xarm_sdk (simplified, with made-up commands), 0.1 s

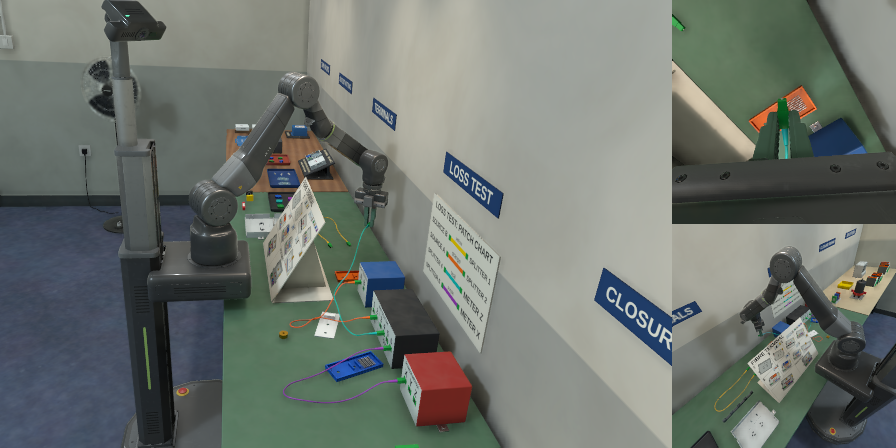R 601 157 188, 1 0 -100, 86 -50 1, 10. Base. Camera 115 -1559 923, 19 90 -39, 98 -18 6
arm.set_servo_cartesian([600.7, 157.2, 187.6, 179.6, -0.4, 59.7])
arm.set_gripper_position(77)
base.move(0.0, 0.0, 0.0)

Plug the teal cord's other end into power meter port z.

arm.set_servo_cartesian([589.4, 125.9, 232.4, 179.7, -0.3, 57.3])
arm.set_gripper_position(0)
base.move(0.0, 0.1, 0.0)
